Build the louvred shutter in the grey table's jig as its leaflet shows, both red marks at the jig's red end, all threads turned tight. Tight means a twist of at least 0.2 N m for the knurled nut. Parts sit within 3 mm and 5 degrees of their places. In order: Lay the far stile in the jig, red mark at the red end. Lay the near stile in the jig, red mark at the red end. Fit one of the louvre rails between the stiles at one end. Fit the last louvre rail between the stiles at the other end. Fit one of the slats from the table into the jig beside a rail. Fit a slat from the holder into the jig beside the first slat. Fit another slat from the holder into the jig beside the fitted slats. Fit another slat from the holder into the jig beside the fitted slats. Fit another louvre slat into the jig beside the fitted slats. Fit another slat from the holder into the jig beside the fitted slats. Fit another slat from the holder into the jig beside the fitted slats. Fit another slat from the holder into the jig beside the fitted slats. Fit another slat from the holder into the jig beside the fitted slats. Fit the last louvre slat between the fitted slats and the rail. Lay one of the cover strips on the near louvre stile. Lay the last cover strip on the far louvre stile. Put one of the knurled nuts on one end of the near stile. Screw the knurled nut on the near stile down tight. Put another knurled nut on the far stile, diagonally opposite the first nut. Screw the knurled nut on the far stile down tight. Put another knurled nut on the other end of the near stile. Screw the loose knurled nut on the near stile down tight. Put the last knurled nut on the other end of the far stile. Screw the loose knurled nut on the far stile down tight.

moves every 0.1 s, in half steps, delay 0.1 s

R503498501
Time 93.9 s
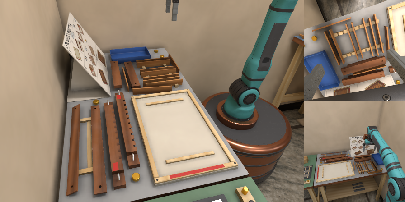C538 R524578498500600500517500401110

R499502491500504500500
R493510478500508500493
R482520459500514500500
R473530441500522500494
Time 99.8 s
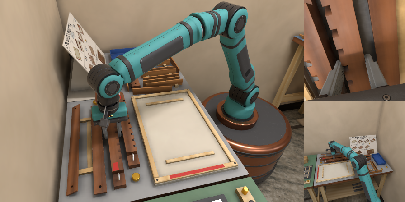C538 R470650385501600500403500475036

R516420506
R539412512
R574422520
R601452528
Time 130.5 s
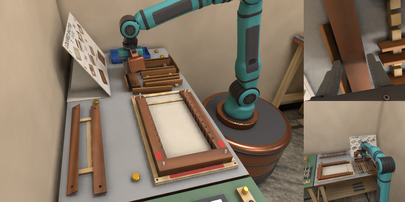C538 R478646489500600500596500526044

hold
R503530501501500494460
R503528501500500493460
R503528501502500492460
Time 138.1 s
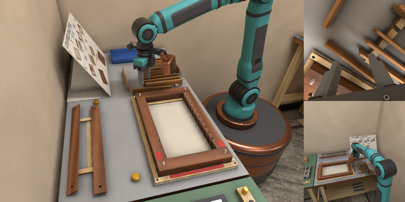C538 R494640462500600500550499586040

R429498560500568500500
R431496559501568502500
R436498555501566502500
R443498551501558502500
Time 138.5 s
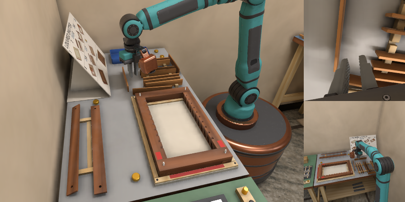C538 R481640473501600500583499556018

R458502538500544500500
R472504526500528500500
R487504513501514502500
R496500505
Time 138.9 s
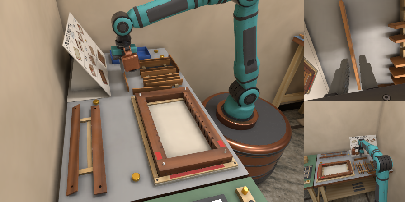C538 R472640481501600500596499527018

hold
hold
hold
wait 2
R502498499
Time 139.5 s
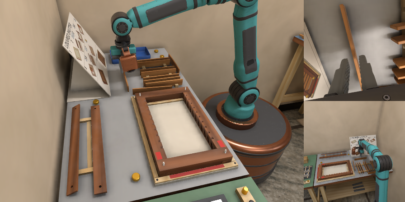C538 R471641481501600501597499525018

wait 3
R503506501498500501500
R503514501
R501522502
R501526502
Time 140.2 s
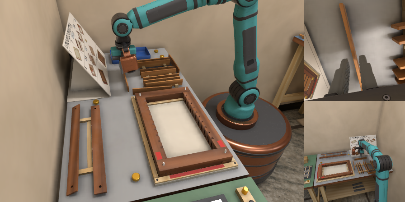C538 R471642481500600500597500525018

R501524502
R503520501
hold
R503504501500500500482
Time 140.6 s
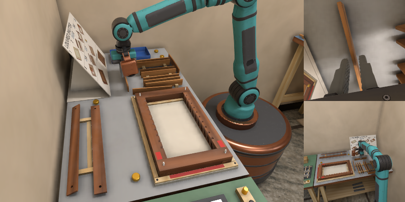C538 R471647481500600500597500525018

hold
hold
hold
R500496500
R502482499
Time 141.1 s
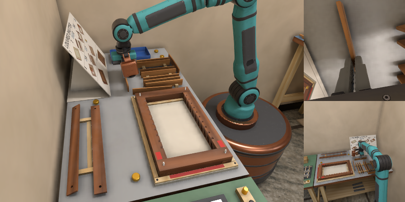C538 R471648481500600500597500525005

R506464498500502500500
R516446492501510497500
R527436482502520492500
R545438470502538482500
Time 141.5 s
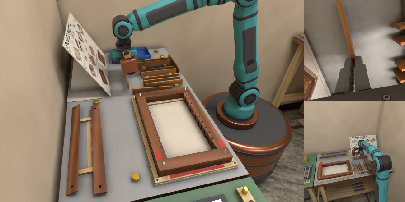C538 R472642481501600500597499523005

R559442458502554474500
R569444451500564471500
R572444446497566471500
R576450444493566471500
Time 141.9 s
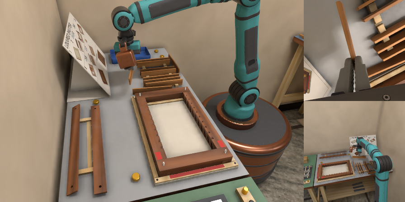C538 R482632474514599499599486492005

R575462443490566471500
R574478441485566471500
R571492440482566473500
R570506439479566476500
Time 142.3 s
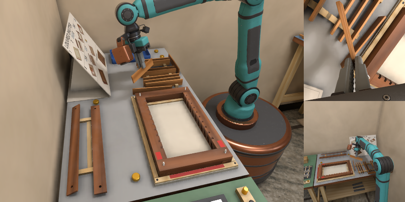C538 R495624463528595484583467454005

R570516439478566478500
R567528438477566480500
R564534440474566483500
R557536445474562486500
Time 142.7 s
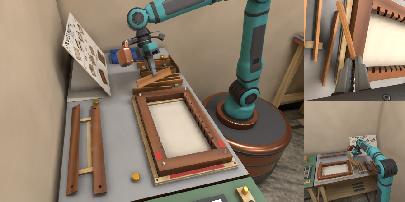C538 R508627451530586459551450430005

R551534451476556490500
R535530459484538494500
R522526471492520498500
R510518483
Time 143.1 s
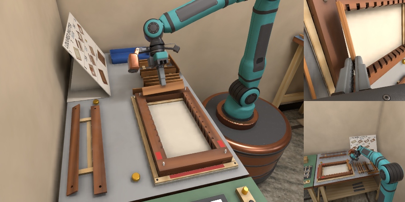C538 R517634441518577439521436426005

hold
hold
hold
hold
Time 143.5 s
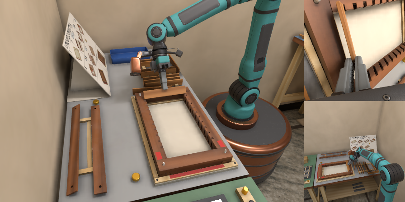C538 R518636439516576438519436426005

R500498500498504504500
R498498501497506507500
R500500500496506505500
R503502498
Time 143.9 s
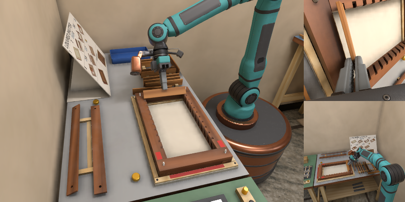C538 R518636439513576436519435426005

R505504497
R505502497
R505504497500498500500
R504506495501498497500
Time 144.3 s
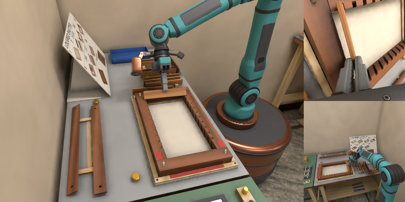C538 R518637438512576436519435427005

R502508492502496496500
R502510489
R504514485
R506518484
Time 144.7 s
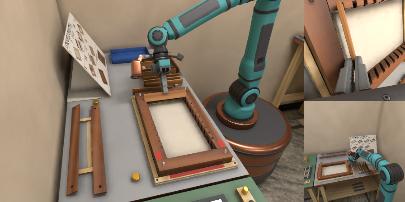C538 R519639436515576437519435426005

R504518485
R504516485
R504514488
R505512489499500498500
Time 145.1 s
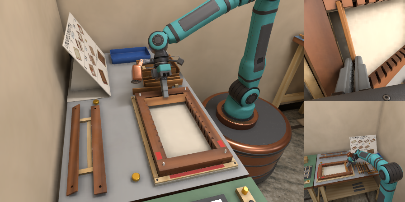C538 R519643433515576437519435426005

R504508492
R504504495
hold
hold
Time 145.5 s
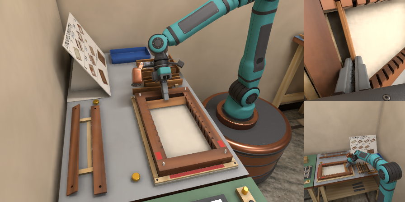C538 R520645432516576437518435427005

R503498501501500502510
R503498501501500502505
hold
hold
R499492506
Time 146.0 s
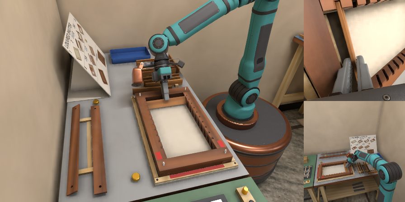C538 R520645432515576437519435426010

R497484514
R495470525
R495458535503500501500
R496448551511500502500
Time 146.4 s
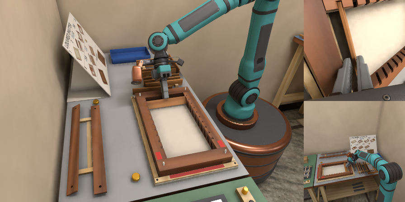C538 R519643434515576437519435426010

R495440568523500506500
R495436583534500508500
R497440589540500509500
R495454593541500511506
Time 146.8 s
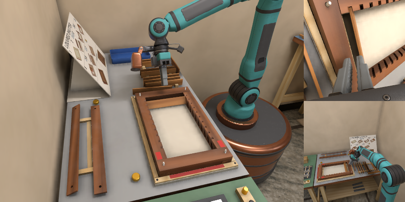C538 R518632446513584447521445419010

R496474594541498511500
R496502594543498510500
R496528594544500511500
R496546592541500511500
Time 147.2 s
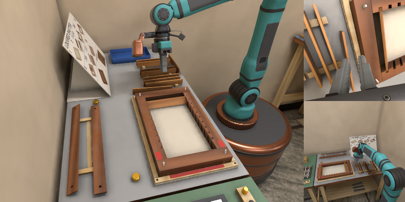C538 R517627463507595470524469408016

R496552584538500510500
R498550569532500508500
R498540547523500506500
R502526528514498503500
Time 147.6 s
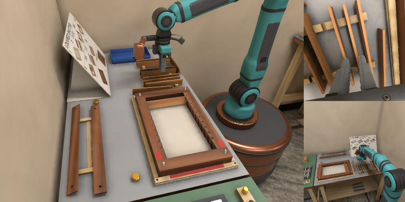C538 R516636478501600493524493403016

R501512512
hold
hold
hold
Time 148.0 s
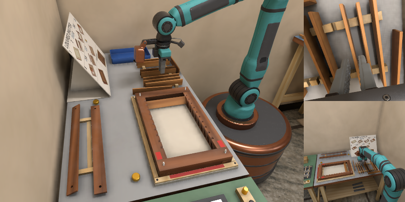C538 R516640482500600499525499403016

R503506501
R503514501
R504522502501502502500
R504526502
R503524501
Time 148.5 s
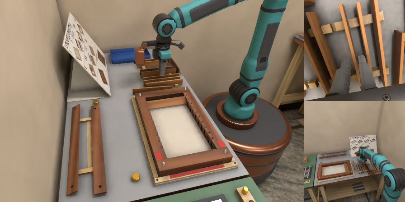C538 R516642482500600500525500403016

R501522502
hold
hold
R502498499
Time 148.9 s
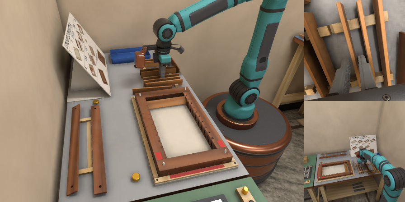C538 R516647482500600500524500403016

R502498499500500500484
hold
hold
hold
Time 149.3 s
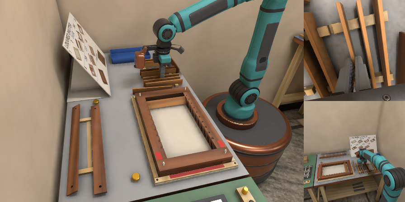C538 R516647482500600500524500403005

R503488501
R502474499
R502454492497500499500
R503440479493500497500
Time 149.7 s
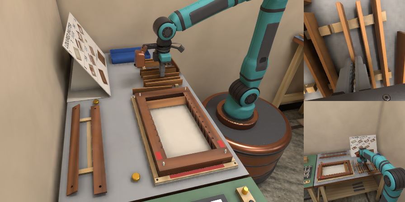C538 R516644482500600500524500403005

R504432459485500496500
R505426436473500492500
R506428416463500491500
R509434405459500489500
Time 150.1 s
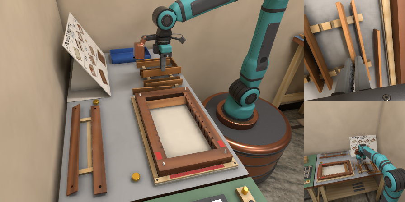C538 R517631473503599488524488404005

R509452402457500490500
R508476401456500489500
R508504401456500489500
R508528401456500489500
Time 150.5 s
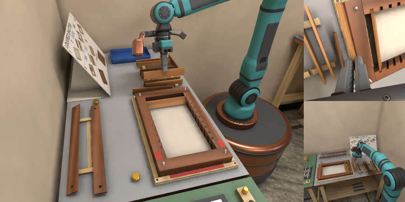C538 R518624454509592463523462410005

R507542406459500489500
R508546415463500491500
R508542432471500493500
R508536454
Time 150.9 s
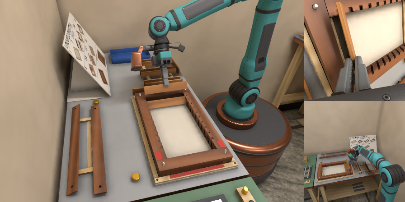C538 R519632437515580442520440423005

R507526474492502498500
R504512488
hold
hold
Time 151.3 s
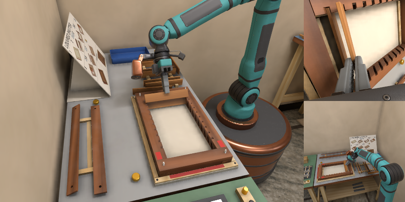C538 R520636432516576437519435426005

hold
R502500503499502503500
R501502502499504506500
R503504501497504507500
R503504498
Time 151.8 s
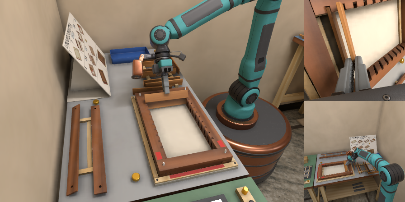C538 R520637432513576437519435426005

R505504497
R505504497500500500500
R505504497
R502504496502498499500
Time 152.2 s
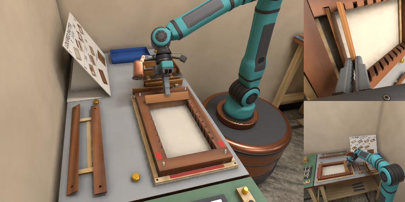C538 R520638431512576436519435426005

R502508492501496497500
R502512489502496496500
R503516486
R504518485
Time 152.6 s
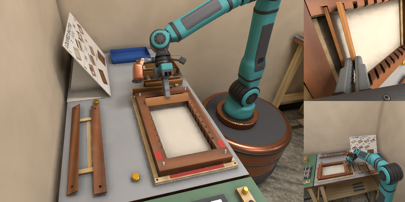C538 R521640430515576437519435426005

R506520484
R505518487
R505514489
R504510492
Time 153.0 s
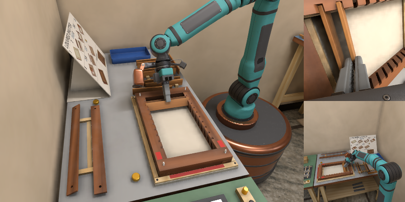C538 R521643427515576437519435426005

R503508493
R504506495
hold
R503500501
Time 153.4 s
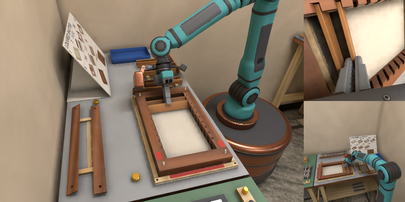C538 R522645425515576437519435426005

hold
hold
R503500501500500500510
R503500501500500500505
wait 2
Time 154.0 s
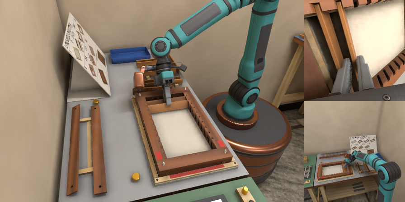C538 R522645425515576437519435426010

R501492504
R499482513
R495470525
R494458538501500502500
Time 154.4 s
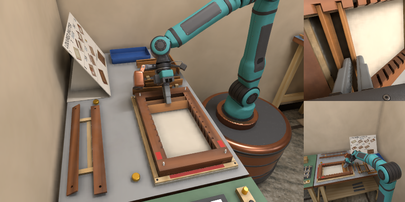C538 R521644426515576437519435426010

R492448553509500503500
R492438568523500506500
R493436582534500508500
R493438589541500511500
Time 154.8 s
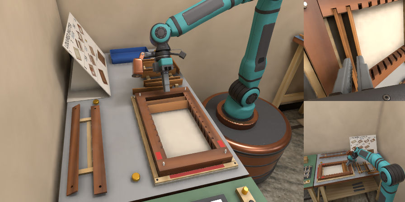C538 R520634437513582444520443421010

R493452594543500510506
R491472595543500510500
R491502595543500510500
R491528595543500510500
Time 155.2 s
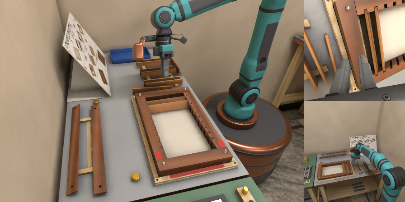C538 R518627454508594467523466409016

R494544591541500511500
R495550585538500510500
R495548568532498508500
R496538548522498504500
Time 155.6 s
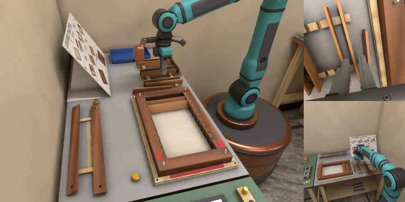C538 R517635470502600491524491403016

R497526528514500503500
R502512513
hold
hold
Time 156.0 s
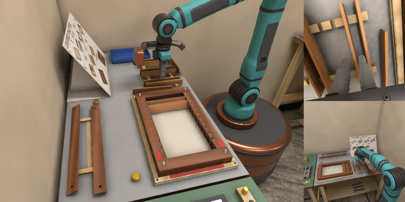C538 R516640475500600499524499403016

hold
R501506502
R504514502
R504522502
R506526501500498500500
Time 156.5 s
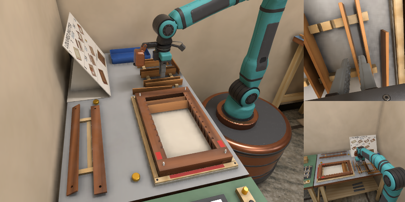C538 R516641475500600500524500403016

R503526501
R503520501
R503512501
hold
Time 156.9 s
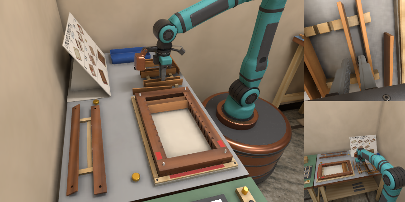C538 R517646475500600500525500403016

hold
R501498502501500502484
hold
hold
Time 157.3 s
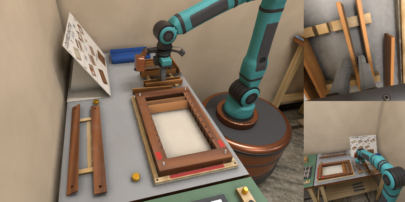C538 R517647475500600500525500403005

hold
R501494502
R502482499
R502464496
R503446486494500499500
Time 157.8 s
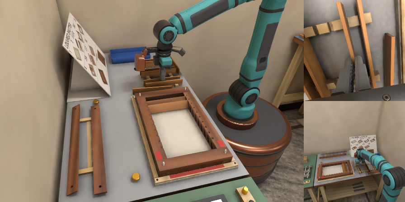C538 R517646475500600500525500403005

R504434471488500496500
R505428446477500494500
R507426425467500491500
R509432410462500490500
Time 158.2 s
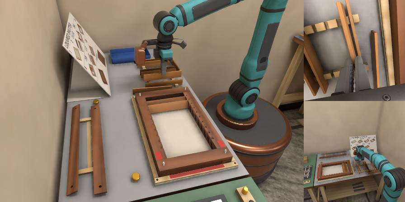C538 R517635470501600493525493403005

R512440403459500489500
R512464400457500490500
R511488398456500489500
R510516400456500489500
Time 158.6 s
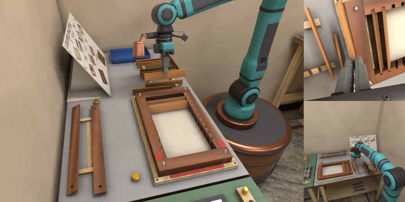C538 R519624453508595469524468408005

R509536402459500489500
R510546411462502490500
R510546421466502492500
R509540441475500495500
